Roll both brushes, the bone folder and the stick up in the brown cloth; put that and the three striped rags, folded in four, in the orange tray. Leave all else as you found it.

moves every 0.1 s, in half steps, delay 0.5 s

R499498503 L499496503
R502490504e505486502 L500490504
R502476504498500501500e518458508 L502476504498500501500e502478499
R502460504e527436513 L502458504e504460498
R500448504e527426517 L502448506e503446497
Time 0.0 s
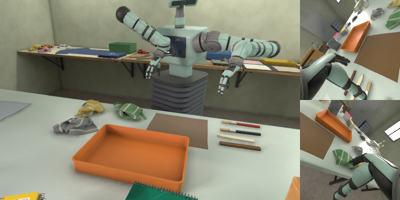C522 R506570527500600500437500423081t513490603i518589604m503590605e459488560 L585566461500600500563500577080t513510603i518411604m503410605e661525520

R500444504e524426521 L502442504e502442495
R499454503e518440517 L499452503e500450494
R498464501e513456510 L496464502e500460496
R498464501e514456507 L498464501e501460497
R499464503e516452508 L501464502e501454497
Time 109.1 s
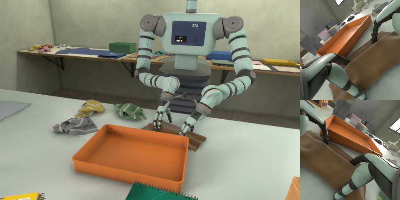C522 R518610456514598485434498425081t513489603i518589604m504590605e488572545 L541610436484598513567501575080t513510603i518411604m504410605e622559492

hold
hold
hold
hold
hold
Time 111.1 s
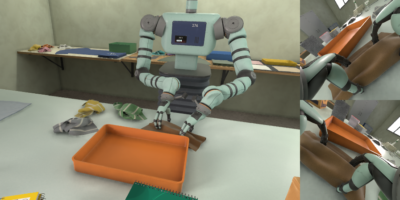C522 R518611456512598482433495426062t513504605i518577606m504581605e488572545 L541610436481598509567506574064t513497605i518421606m504418605e623560493

Rm500497500 Lt500491499m500504499
Rt500509499i500492500m500496500 Li500509499m500504499
L501498502499500503500t500490499
Ri500492500m500496500 Lm500504500
Rt500510500i499491500m500496500 L501498502500500500500t500489499i499509500m500504500
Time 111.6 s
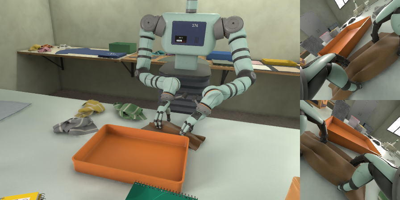C522 R518611457512598482433494426057t513507605i518576606m504577605e488572545 L541610436481598509567506574054t513491605i518424606m504423605e623560493

Lt500488499
Rm500496500 Lm500504500
hold
hold
Rt500511499
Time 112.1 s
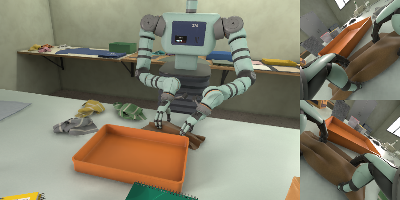C522 R518611457511598482433494426056t513507605i518575606m504576605e488572545 L541610436480597509566507574052t514491604i518426605m504426605e624560494

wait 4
Rm500496500
hold
hold
hold
R502496506500496500500 L501498508500498500500
R505496511499494498500 L506498515500494500500
R504496516499492498500 L508498520499492498500
R505496517500490500500e479498507 L508498525499492498500
R505498517500488500500e477498507 L511498528500490500500
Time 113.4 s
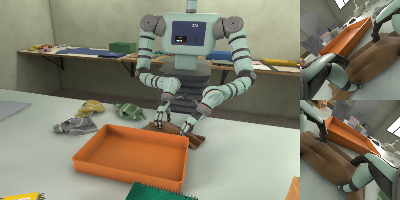C522 R518611457511598482433494426056t513506604i518574606m504575605e488572545 L541610436480598509567506574052t514491604i518426605m503426605e624560494

R503498518500486500500 L512498530500488500500
R504498520502486499500 L512500534500486500500
R503498518502484499500 L513500536500484500500
R505498517499484498500 L514500535500484500500
R505498517499484498500 L514500533500484500500
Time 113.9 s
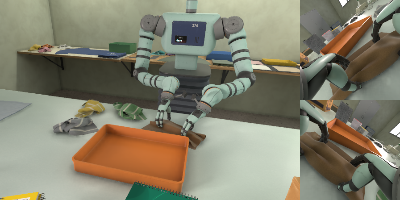C522 R519610460513598482438493421055t514507604i517574606m504575605e486572547 L543610441480598508562506578052t513491604i518426605m503426605e626562497

R505498517500484500500t500511499i500491499m500496499 L512498534500484500500i500510500m500504500
R503498518500486500500 L511498532500486500500
R505498517502486499500m500496500 L511500532500486500500t500489499
R504500516502484499500t500512500i500491500m500495500 L511500532500484500500
R503498514500484500500t500512499e473490498 L511500532500484500500e499512539
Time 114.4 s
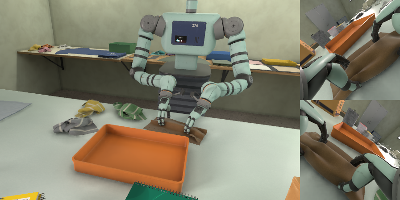C522 R521610464515597484450494413054t513507604i517573606m504575605e480572550 L547610449479598505550506586049t513489604i518427605m503427605e629568508

R503498514500484500500e473490498 L511500532500484500500
R505500513500486500500e478492500 L510500529500486500500
R505500511500488500500 L509500527501488497500
R504498509502490499500 L507500521502490499500
R503498507502492499500 L504500516500492500500
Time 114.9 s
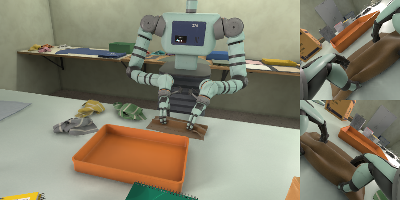C522 R522610469517598487464494407054t513507604i517573605m504574605e474571553 L550610457478598502537507593048t513489604i518427605m503428605e629572520

hold
Lm501503500
hold
hold
hold
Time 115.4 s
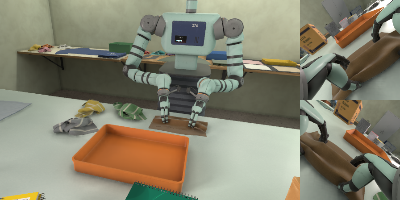C522 R523610472519598489475494404053t513507604i517573605m504574605e469569553 L552610464478598499526506596048t513489605i518427605m503429605e628575530

hold
hold
hold
hold
hold
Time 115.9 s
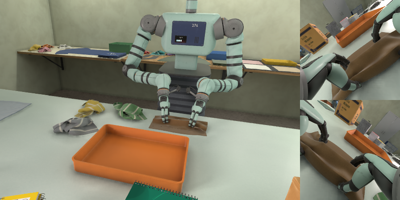C522 R523610472519598489475494403053t513507604i517573605m504574605e468568552 L552610464478598499525507597048t513489605i518427605m503429605e627575532

hold
hold
hold
hold
hold
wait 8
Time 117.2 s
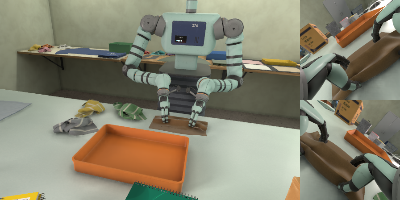C522 R523610472519598489475494403053t513507604i517573605m504574605e468568552 L552610464478598499525507597048t513489605i518427605m503429605e627575532

hold
hold
hold
hold
hold
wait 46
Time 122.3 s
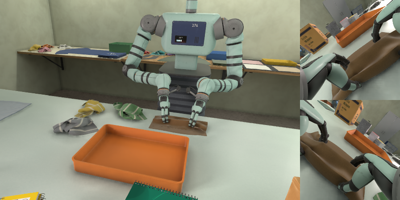C522 R523610472519598489476494403053t513507604i517573605m504574605e468568552 L552610464478598499525507597048t513489605i518427605m503429605e627575532

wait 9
Rt500511500i500492500m500496500 Lt500490499m500502500
Rt500505500i500496500m500499500 Lt500497500i499505500m500499500
R502500499t500498500i500502500m500502500 L502500504502500499500t500506500i499499500m500495500
Rt500496500i500504500m500503500 Lt500509500i499497500m500494500
Rt500496500i500504500m500503500 Lt500509500i500497500m500494500
Rt500496500 Li500497500m500498500
Rt500498500i500501500 Lt500502500i500499500
R501494502 L501494502
R501488502498500501500 L502488504t500499500
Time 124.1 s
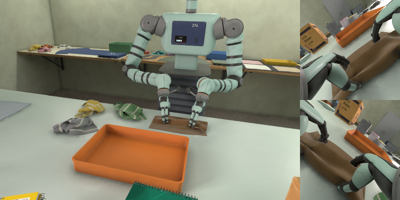C522 R523610472519598489476494403057t513505604i518574605m504575605e468568552 L552610464479598499524506597053t513492605i518426605m503427605e627575532

R501482502496500502500 L500482504498502501500
R499478503496502502500 L499476503496502502500
R500474504496500502500 L501474502494500502500
R502478504496500502500 L501478502
R501484502496500500500t500503500i500497500m500497500 L501482502496500502500t500498500i500502500m500503500
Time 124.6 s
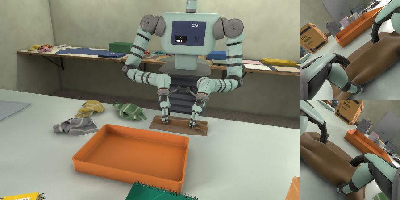C522 R523610472519598489476494403063t513501604i518577605m504577605e468568552 L553610464479598499525506597063t513499605i518423605m503423605e627575532

R501490502t500509500i500492500m500492500 Lt500493500i500508500m500508500
R502494504500500500500t500512500i500488500m500488500 L500496504500500500500t500489500i500512500m500512500
R502496506t500512500i500488500m500488500 Lt500489500i500512500m500512500
R502498506t500511500i500488500m500488500 L502496506t500490500i500512500m500512500
R502498506502500499500t500501500i500499500m500499500 L503496507502500499500t500490500i500505500m500505500
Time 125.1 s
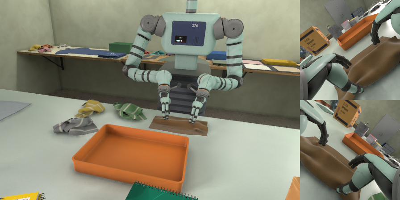C522 R523604472518597486475490404063t513501604i518577605m504577605e468569553 L553604465477597497525509596062t513498605i518423605m503423605e628575533

R502498506t500505499i500497499m500498499 Lt500497500i500505500m500504500
R500498506t500502500i500497500m500497500 L500498506t500496500
R501498508502500499500t500504500 L501498508502500499500t500498499i500503499
R501496508t500499500i500501500m500501500 L503498507t500493498i500505499m500503499
R502496506t500505499i500497499m500499499 L502498506502500499500t500499500i501500500m500501500
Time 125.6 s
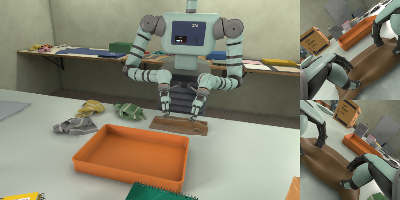C522 R524604473518597485475490404032t513516605i518561605m504561605e468569554 L553604465477597496525509596033t513485605i518439606m503440605e628575533

R502498506503500501500t500501500i500499500m500499500 L502498506i500499500
Rt500502500i500498500
R502498504t500505500i500497500m500498500 L502496504i500499500
Rt500510498i500493499m500496499 L500496504502500499500
Rt500499500i500501500m499500500
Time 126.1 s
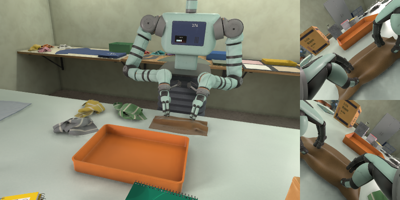C522 R524604474519597487475492403028t513519604i518559605m504560605e468569555 L553604467478598498525508596021t513478604i518445605m503443605e628575534

R499496503
Rm500502501 L501498502
R501498502
hold
hold
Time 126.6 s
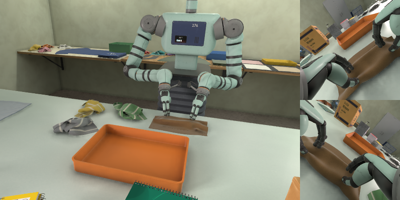C522 R524604475518598488475493403015t513527603i517553605m504556605e469569555 L553604468478598499525506597024t513479605i518443605m503443605e628575535

R501500502 L501500502
R501502502 L501502502
R501504502e494496496 L501504502498500501500
R502506504 L501506502
R499508503 L500508500
R499506503 L500508500
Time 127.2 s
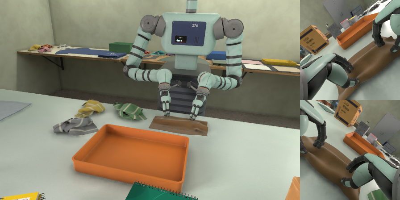C522 R524604475518598488475493403024t513521604i518557605m504558606e469569555 L553604468478598499525506597024t513479605i518443605m503443605e628575535

R501504502 L501504502
R501502502 L501502502
R501500502
hold
hold
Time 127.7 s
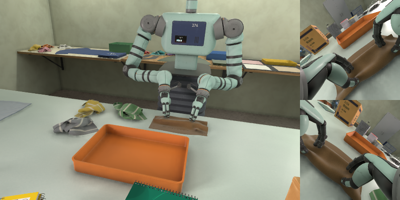C522 R524606475518598488475493403024t513521604i518557605m504558606e468569555 L553606468478598499525507597024t513479605i518443605m503443605e628575535

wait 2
R501500502
hold
R501500502
R501500502 L499498503
R501500502
R500500500 L501498502
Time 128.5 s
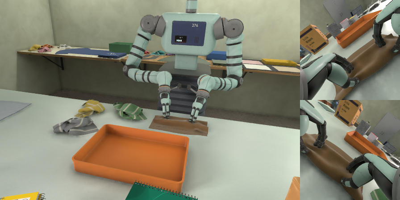C522 R524607475518598488475493403024t513521604i518557605m504558606e468569555 L553607468478598499525507597024t513479605i518443605m503443605e628575535

R502500499
Rm500499499
R501498502 L501498502
hold
hold
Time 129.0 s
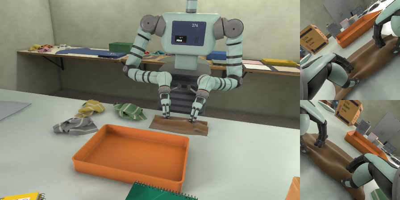C522 R524608475518598488475493403024t513521604i518557605m504558606e468569555 L553607468478598499525507597024t513479605i518443605m503443605e628575535

hold
R501498502 L500498500
R501500502 L500500500
R501502502
Rm500501500
R501500502t500505499i500497499m500500501
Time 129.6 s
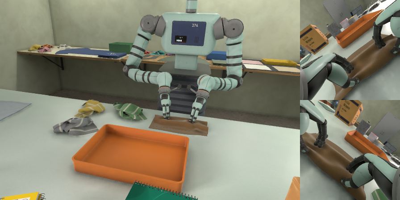C522 R524608475518598488475493403024t513521604i518557605m504557605e469569555 L553607468478598499525507597024t513479605i518443605m503443605e628575535

R501500502502500499500t501512498i500493499m500497500 L499500503t500497500i500501500m500503500
Rt501518495i500489497m500495499 Lt500494500i500504500m500505500
Rt502519494i500489497m500494498 L501498502m500505500
Rt502519494i499490497m500493499 Lt500495500i500504500m500505500
Rt501508498i500494499 Lt499495500i500504501m500506500
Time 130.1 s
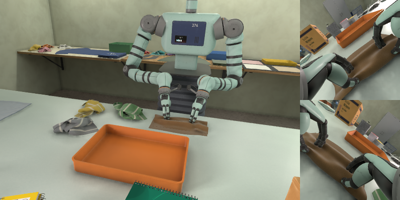C522 R524609475518598488475493403024t513521604i518557605m504557604e469569555 L553608468478598499525507597024t513479605i518443605m503443605e628575535

R501502502 Lt499494499i500504500m500501499
Rt500504499m500496499 Lt499493500i500505500
R499500503t499500501i500497500m500496500 Li500506500
Rt499496501i499500500m500498500 Lt500493499i500505500
Rt499497501i499500500m500498500 Lt500491499i500506500m501500500
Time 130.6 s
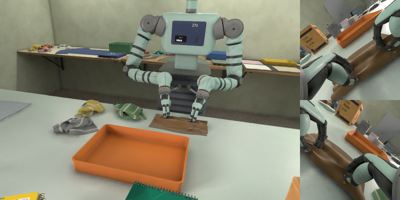C522 R525608475519598489475493403002t514536601i517549603m504553604e469569555 L553608468478598499525507597016t513475605i518447605m503446606e628575535

Rt499499501i500499500m500498500 Lt500491499i500507499
Ri500498500m500497500 Lt500497499i500507498m500501500
Rt500502499i500497499m500497499 Lt500493497i499505498m500503499
R501502502t500504499i500496499m500496499 Lt501485495i499508497m500506499
Rt500505499i500495499 Lt502478491i498512495m500508497
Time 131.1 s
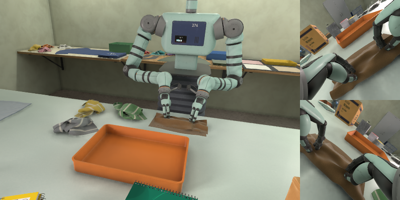C522 R524608475519598489475493403003t514534602i518549604m504552605e469569555 L553608468478598499525507597008t513470605i518454606m503445605e628575535

Rt500505499i500495499m500496499 Lt503478490i498514493m500508497
Rt500506498i500494498m500495498 Lt504481491
Rt500508497i499493497m500494498 Lt505485493
Rt500509496 L500498500t505486494i499510495
R499500503t501510496i499492497m500494498 Lm500504499
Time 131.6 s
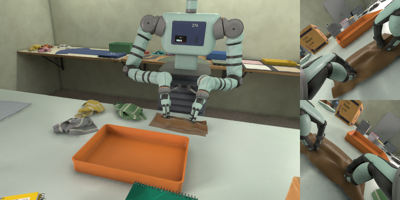C522 R524608475519598489475493403002t514535602i518547604m504551605e469569555 L553608468478598499525507597000t512463604i519458605m504446605e628575535

Rt501511496m500493498
Rt501512495i500491496 L499498503
Rt501513494i500490496m501493497 Lt505492497i500507497m500502499
R501502502m501492497 Lt505497499i500504498m500501500
Lt505495498i500505498
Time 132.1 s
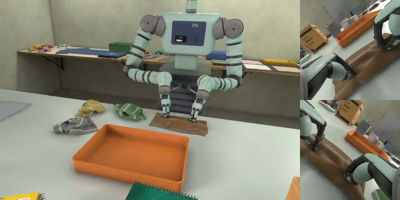C522 R525608475519598489475494403001t514535602i517547604m503551605e469569555 L553608468478598499525507597000t509456602i517462604m504449604e628575535

Lt504496499i499504498
Rt501514494 Lt504496499
Rt501513495
Rt501510496i499493497m500497499 Lt504494498i499506498
Rt500506498i499495498m500498499 Lt504492497i499507497m500502499
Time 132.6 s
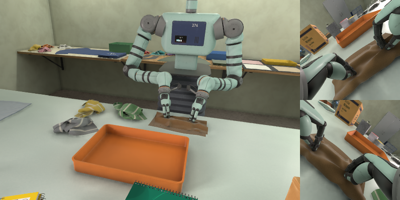C522 R524608475519598489475493403000t514535602i518546604m504550605e469569555 L553608468478598499525507597000t510457602i518462604m503449604e628575535

Rt500505499i499496499m500498500 Lt505490496i499509496m500503499
Rt500503500i499497499m500499500 Lt505488494i499510495
Rt500501500i500498499 Lt505487494i498511495m500504499
Rt500502500i500496499 Lt504491497i498507497
Rt500503499 Lt504497499i500504498m501502499
